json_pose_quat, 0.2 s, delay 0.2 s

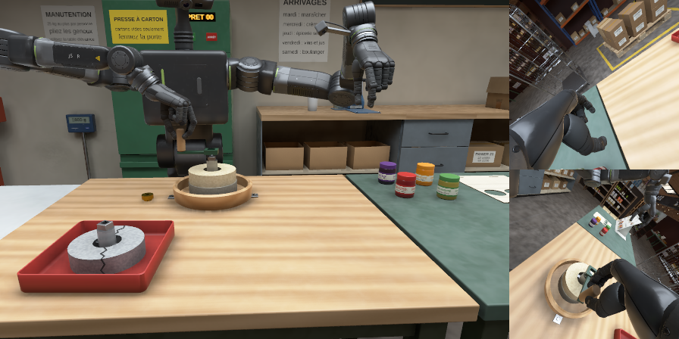R 334 5 180, 0 7 -100, 9 99 7, 13, tips 15 32 124, 23 60 126, 6 60 125, -10 43 56, -22 42 51. L 470 451 272, 0 0 -100, -100 0 0, 33, tips 15 -13 124, 15 -80 125, 6 -43 74, -10 -41 66, -21 -39 60. Camera 1224 105 326, -96 11 -27, 11 99 0
{"right": {"position": [0.334, 0.005, 0.180], "rotation": [0.000, -0.043, -0.998, -0.036], "gripper": 0.013, "thumb": [0.015, 0.032, 0.124], "index": [0.023, 0.060, 0.126], "middle": [0.006, 0.060, 0.125], "ring": [-0.010, 0.043, 0.056], "little": [-0.022, 0.042, 0.051]}, "left": {"position": [0.470, 0.451, 0.272], "rotation": [0.000, -0.707, 0.707, 0.000], "gripper": 0.033, "thumb": [0.015, -0.013, 0.124], "index": [0.015, -0.080, 0.125], "middle": [0.006, -0.043, 0.074], "ring": [-0.010, -0.041, 0.066], "little": [-0.021, -0.039, 0.060]}}

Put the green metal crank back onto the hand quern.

{"right": {"position": [0.335, 0.006, 0.178], "rotation": [0.000, -0.043, -0.998, -0.037], "gripper": 0.000, "thumb": [0.018, 0.055, 0.116], "index": [0.021, 0.046, 0.121], "middle": [0.005, 0.048, 0.119], "ring": [-0.011, 0.043, 0.056], "little": [-0.022, 0.041, 0.052]}, "left": {"gripper": 0.034, "middle": [0.006, -0.044, 0.073], "ring": [-0.010, -0.040, 0.065], "little": [-0.021, -0.039, 0.059]}}
